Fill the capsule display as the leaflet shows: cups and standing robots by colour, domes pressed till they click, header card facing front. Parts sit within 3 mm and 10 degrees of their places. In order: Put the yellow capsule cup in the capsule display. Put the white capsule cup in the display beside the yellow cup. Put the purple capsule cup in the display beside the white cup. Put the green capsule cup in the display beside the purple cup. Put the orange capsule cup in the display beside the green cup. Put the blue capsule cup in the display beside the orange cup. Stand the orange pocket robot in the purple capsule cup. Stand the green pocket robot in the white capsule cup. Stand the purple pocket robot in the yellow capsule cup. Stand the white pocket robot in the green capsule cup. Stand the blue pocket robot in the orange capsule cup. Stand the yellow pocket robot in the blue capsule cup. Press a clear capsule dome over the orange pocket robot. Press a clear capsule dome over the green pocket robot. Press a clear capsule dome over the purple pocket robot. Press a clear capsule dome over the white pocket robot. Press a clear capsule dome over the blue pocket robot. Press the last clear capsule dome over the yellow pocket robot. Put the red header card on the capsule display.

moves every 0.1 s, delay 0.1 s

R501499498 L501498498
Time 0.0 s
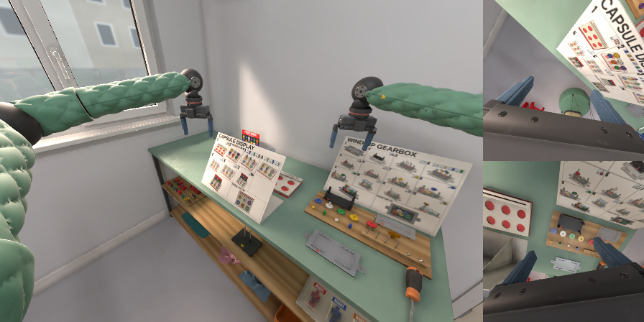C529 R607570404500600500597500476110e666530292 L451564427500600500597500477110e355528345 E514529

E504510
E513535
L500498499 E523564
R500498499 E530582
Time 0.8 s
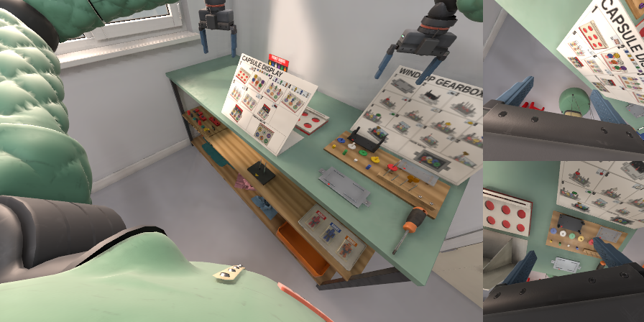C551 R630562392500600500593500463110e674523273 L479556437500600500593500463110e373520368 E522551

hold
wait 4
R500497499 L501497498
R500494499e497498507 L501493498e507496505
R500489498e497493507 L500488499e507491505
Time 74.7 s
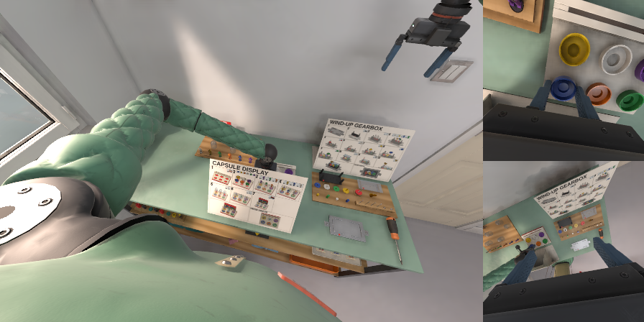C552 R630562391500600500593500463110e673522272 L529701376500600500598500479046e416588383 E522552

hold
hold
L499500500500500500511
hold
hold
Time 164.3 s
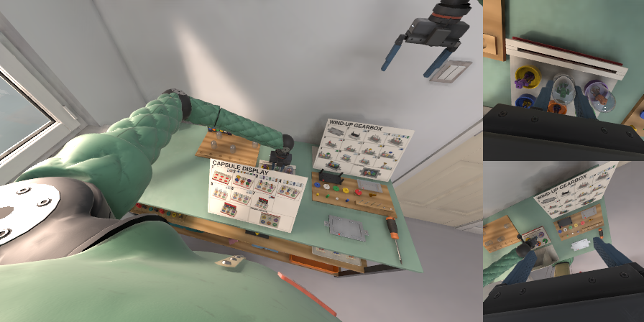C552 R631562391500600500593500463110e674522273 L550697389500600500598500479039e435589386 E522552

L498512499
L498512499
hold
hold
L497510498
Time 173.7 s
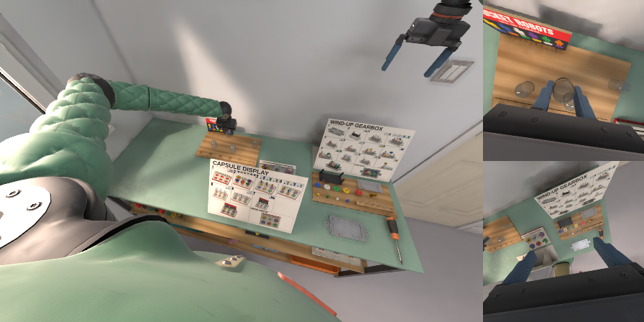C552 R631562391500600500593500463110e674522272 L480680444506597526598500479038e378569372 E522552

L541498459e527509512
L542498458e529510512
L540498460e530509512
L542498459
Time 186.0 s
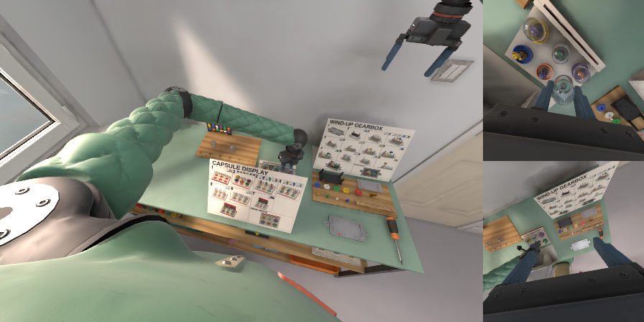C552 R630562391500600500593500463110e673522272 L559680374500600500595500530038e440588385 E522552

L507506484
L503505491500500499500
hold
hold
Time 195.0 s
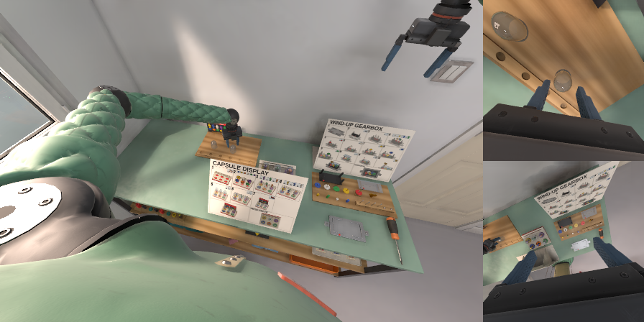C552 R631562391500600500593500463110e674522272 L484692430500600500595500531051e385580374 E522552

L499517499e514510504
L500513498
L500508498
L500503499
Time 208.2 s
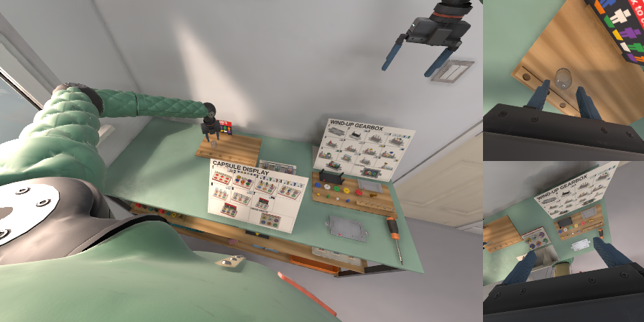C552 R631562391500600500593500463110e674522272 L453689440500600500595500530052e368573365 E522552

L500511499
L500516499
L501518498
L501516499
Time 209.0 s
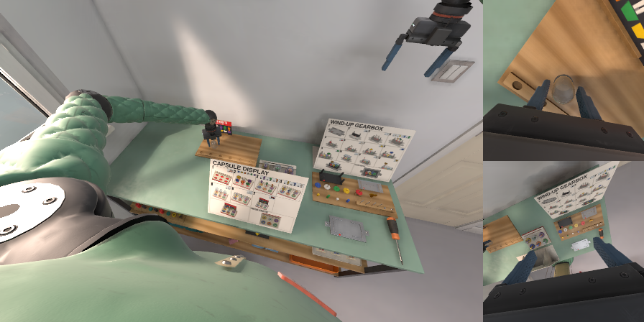C552 R631562391500600500593500463110e674522271 L452700440500600500595500530052e371579366 E522552

L501498499500500500485
hold
hold
hold
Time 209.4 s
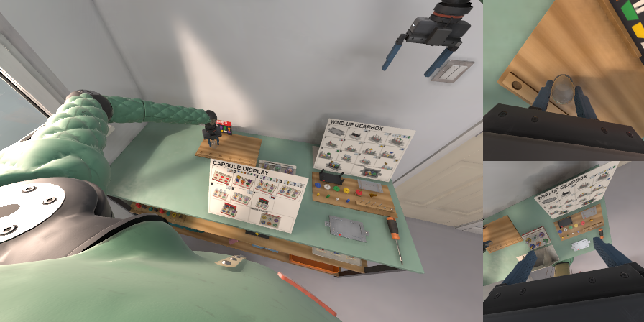C552 R631562391500600500593500463110e674522272 L453700440500600500595500530039e371579366 E522552

L500498499500500500497
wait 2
L500493498e508500505
L501487498e505495504
L504480496
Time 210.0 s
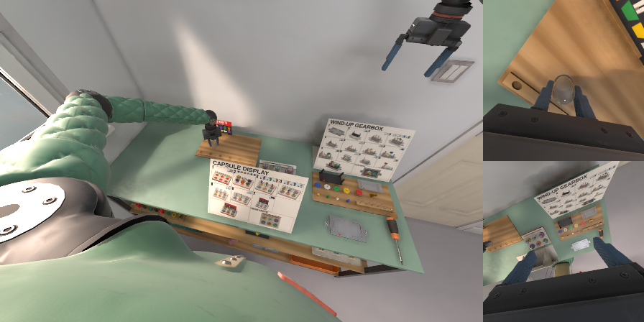C552 R631562391500600500593500463110e674522271 L453700440500600500595500530038e371579366 E522552

L508477492
L516474485
L525476478
L534481471
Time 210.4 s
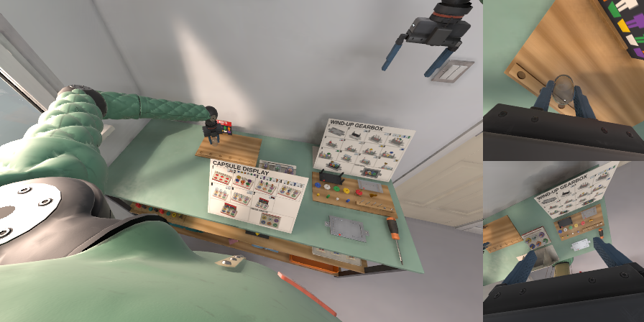C552 R631562391500600500593500463110e674522271 L456691437500600500595500530038e369575366 E522552

L540488466e516501510
L543492463500500500500e520503512
L544493462e523505513
L544494461e525508513
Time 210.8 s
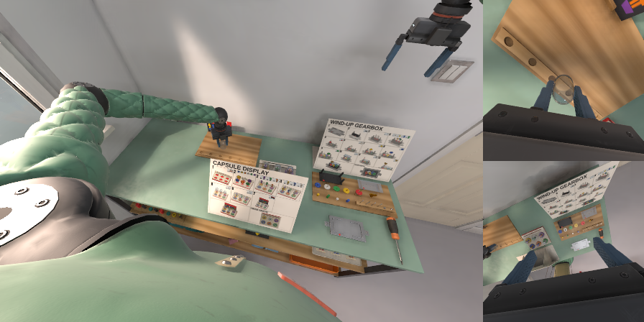C552 R631562391500600500593500463110e674522272 L472686424500600500595500530038e372574368 E522552

L544493462e526508513
L544493462e528510513
L544493462e531510514
L544494461e533510514
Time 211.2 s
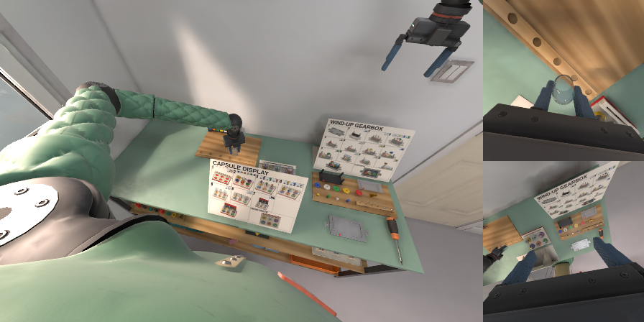C552 R631562391500600500593500463110e674522272 L493683406500600500595500530038e383577373 E522552

L543494462e535509514
L543494463
L543494462
L540496464e538512511
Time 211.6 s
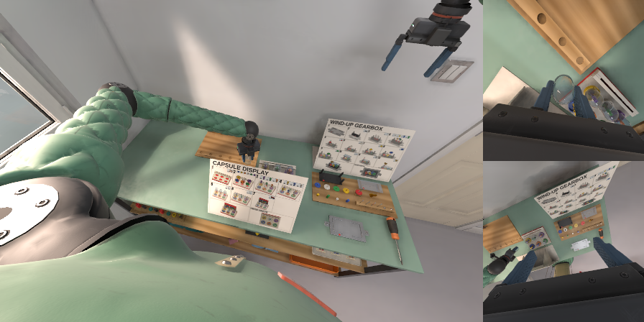C552 R631562391500600500593500463110e674522272 L509682392500600500595500530038e392579377 E522552

L537499467e538511510
L531501473e534510508
L522502479
L513503487
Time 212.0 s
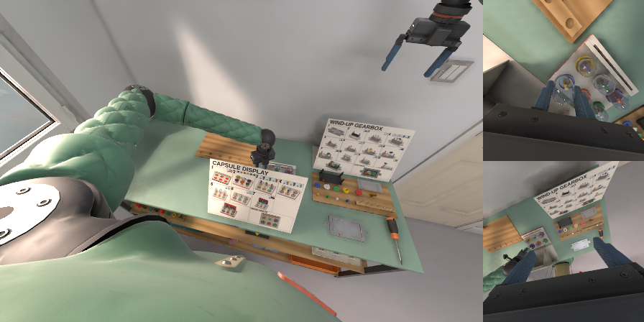C552 R630562391500600500593500463110e673522272 L525681379500600500595500530038e406583381 E522552

L506504493
L501502497
hold
hold
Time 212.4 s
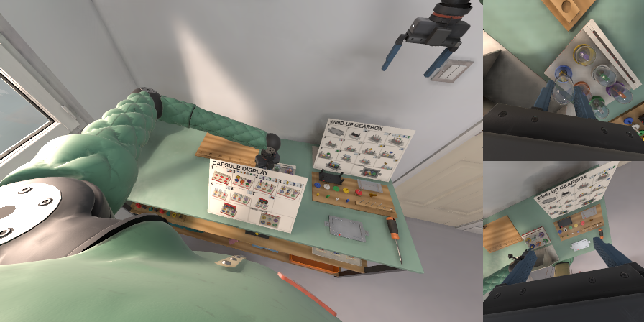C552 R630562391500600500593500463110e673522272 L529683375500600500595500530038e410586382 E522552

hold
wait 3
L498499500
hold
hold
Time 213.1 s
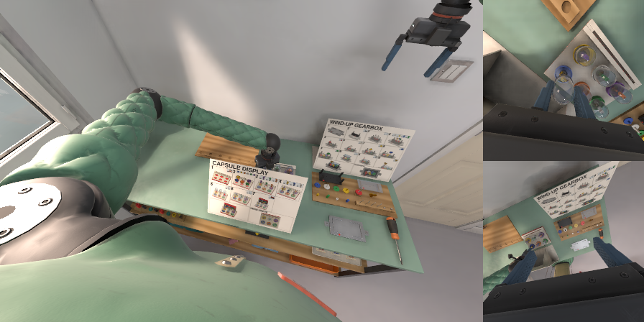C552 R630562391500600500593500463110e673522272 L529683375500600500595500530038e410586382 E522552

hold
L499503500
L499507500
L499512499
L499517499500500500490
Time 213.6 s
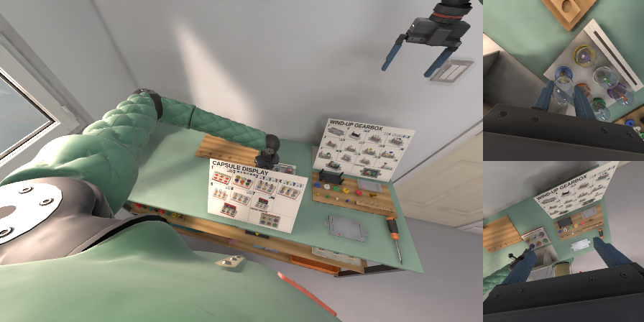C552 R631562391500600500593500463110e673522272 L529686375500600500595500530038e410587382 E522552

L499521499500500500490
L499521499501500499490e509512498
L499519499
L499515499500500500500
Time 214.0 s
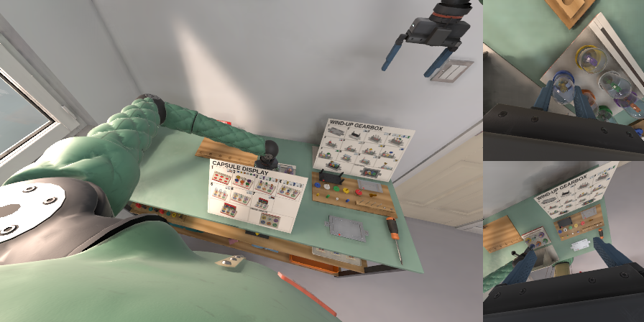C552 R630562391500600500593500463110e673522272 L529696375500600501595500530038e412592380 E522552

L498512499
L498511499
L498512499
L498513499
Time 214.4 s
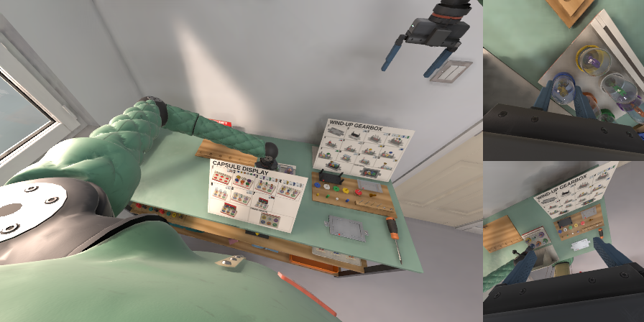C552 R631562391500600500593500463110e674522273 L529697376500600501595500530039e413593381 E522552

hold
hold
L498510499500500499490
L498510499500500499490
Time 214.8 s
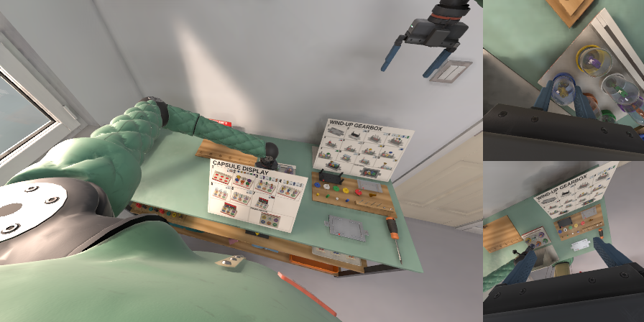C552 R631562392500600500593500463110e673523273 L529698376499600500595500530038e413593381 E522552

L498510499500500499490
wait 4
L498509499
L498508499
L498505499
L498502499
L498499499
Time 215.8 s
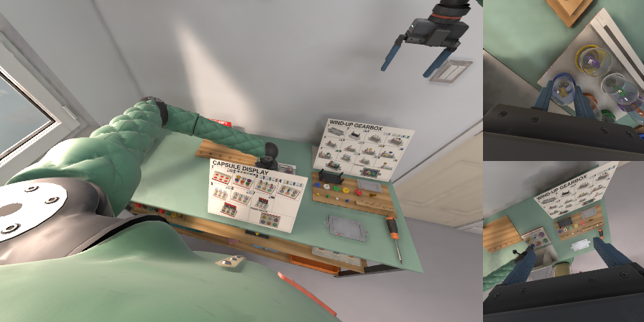C552 R631562392500600500593500463110e673522273 L529698376500600500595500530038e413593381 E522552

L498496499
L498495499
L498494499
hold
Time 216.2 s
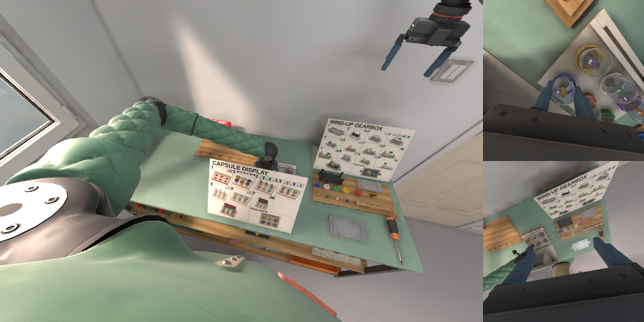C552 R630562391500600500593500463110e673522271 L529697375500600500595500530038e411593380 E522552

hold
hold
hold
hold
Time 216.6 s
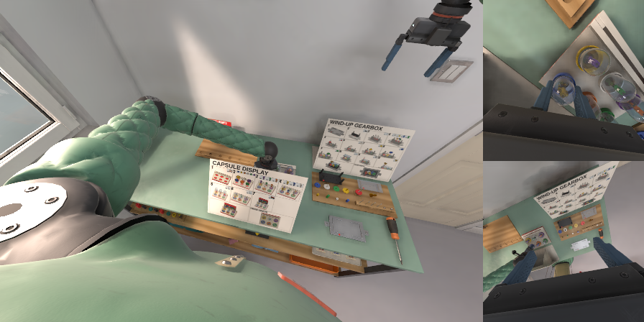C552 R631562391500600500593500463110e673522272 L529696375500600500595500530038e411593380 E522552

hold
hold
L499500499
L499502499e508500502
L499503499e507502501
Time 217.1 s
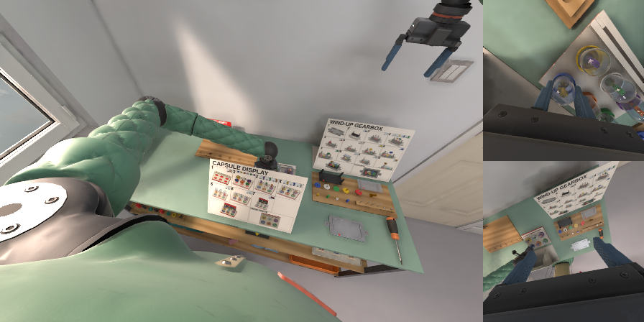C552 R630562391500600500593500463110e673522272 L529696375500600500595500530038e411593380 E522552

L499502499500500500513e506503500
L499502499
hold
hold
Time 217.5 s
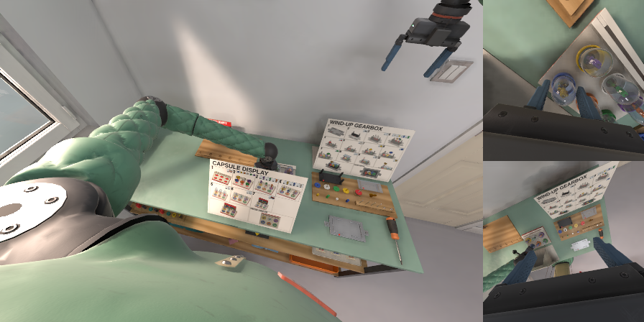C552 R630562391500600500593500463110e673522272 L529698375500600500595500530051e412593380 E522552

L499498499
L499494499
L499489500
L498482501
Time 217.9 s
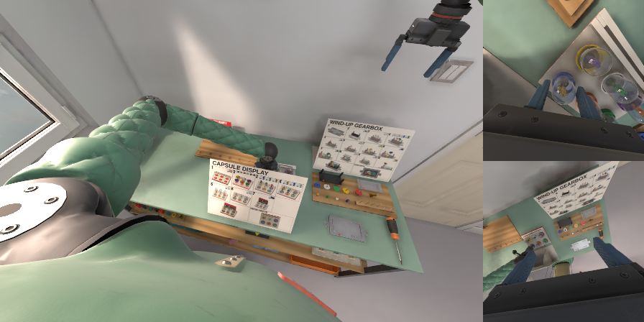C552 R630562391500600500593500463110e673522272 L529697375500600500595500530051e412593380 E522552

L497475501500501500500
L494471505500504500500
L490470511500507500500e495480505
L486474517500511500500e491479504
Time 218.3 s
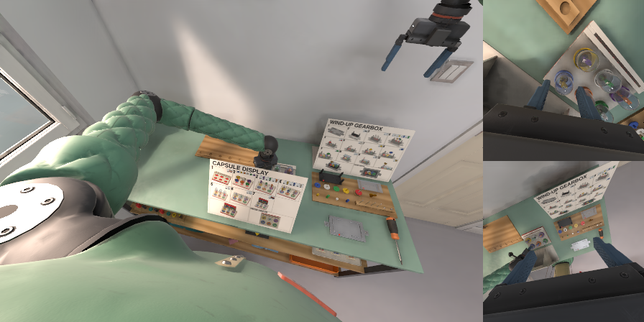C552 R630562391500600500593500463110e673522272 L527686377500600500596500526051e409588381 E522552

L482478522500514500500
L478485525500516500500
L476488529500518500487
L475491530500519501500
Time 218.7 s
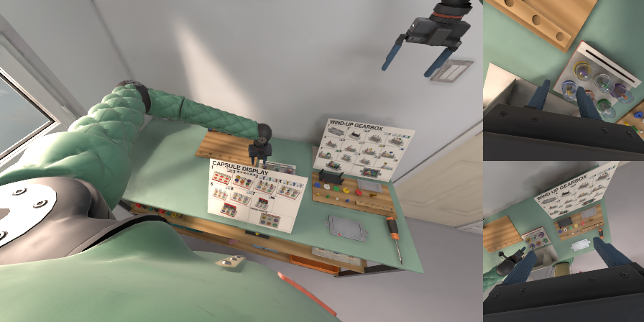C552 R631562391500600500593500463110e673522272 L519678387500600500600499505051e401579381 E522552

L476491530500519500500e490487499
L476490530500518500500e490487499
L476490530500518500500e492489499
L476490530500519500500
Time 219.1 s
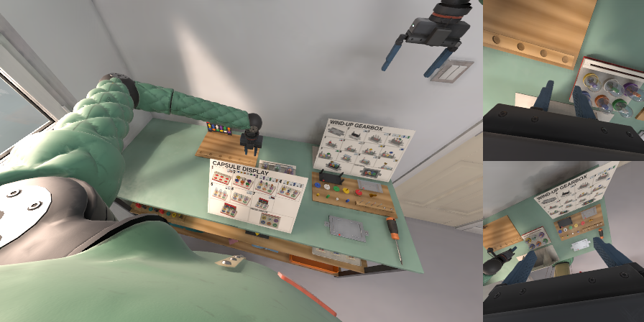C552 R631562391500600500593500463110e674522272 L509675401500600500597500477038e394572380 E522552

L477491529500519500500
L476491530501519500500
L476490531501519500500
L476491530500519501500
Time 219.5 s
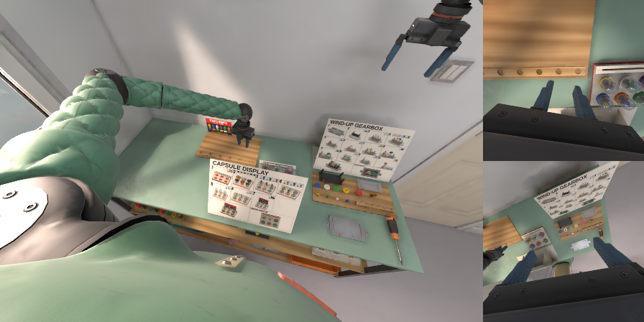C552 R631562391500600500593500463110e674522271 L499671414501600500587500450038e387568377 E522552

L476493530500519501500e500494501
L477495529500519500500e501496501
L477495530501519500500e501497501
L475497530501519500500
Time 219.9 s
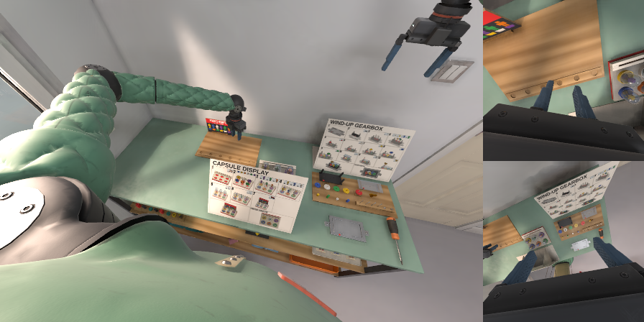C552 R631562391500600500593500463110e674522271 L489669427500600500569500428038e383565376 E522552

L476498529500519500500
L476499530500519500500
L477500530501519501500
L476500530501519501500
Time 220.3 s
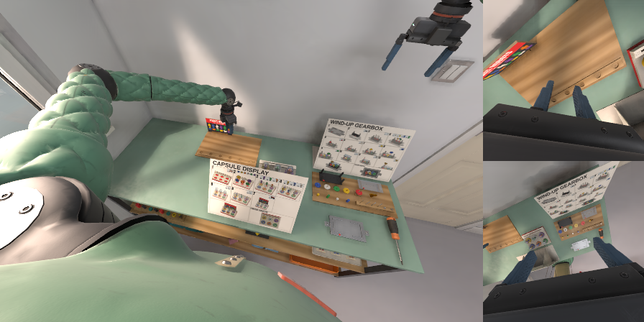C552 R631562391500600500593500463110e674522271 L479669441501600500546499411038e381564375 E522552

L476499530500519500500e509503504
L476499529500519500500e511502505
L477499530501519500500e513504506
L477499530501519500500
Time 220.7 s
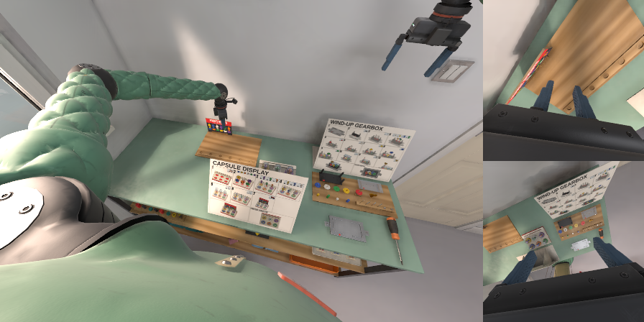C552 R631562391500600500593500463110e674522271 L468670454500600500519500402038e381564374 E522552

L477499529501519500500
L478499528500518500500
L479499526500517501500
L483499522501514501500
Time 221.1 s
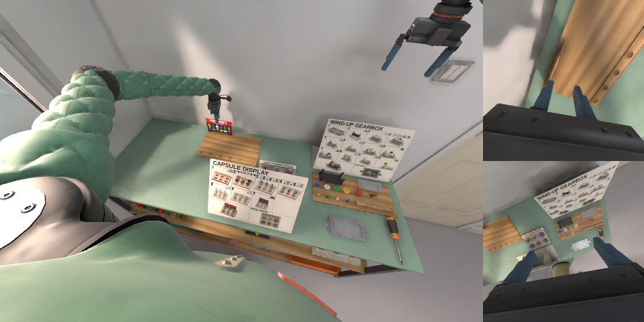C552 R631562391500600500593500463110e674522271 L457670468500600499489499401038e383566375 E522552

L487498517501511500500
L491498510501508500500e517505508
L494498505501505500500
L498497502
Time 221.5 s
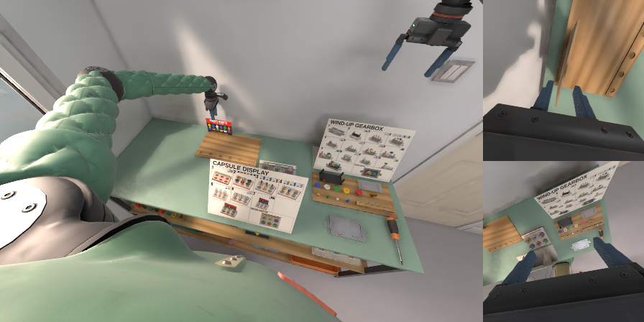C552 R631562391500600500593500463110e674522271 L453671474500600500477500403038e385566376 E522552

hold
hold
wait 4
L502497498
hold
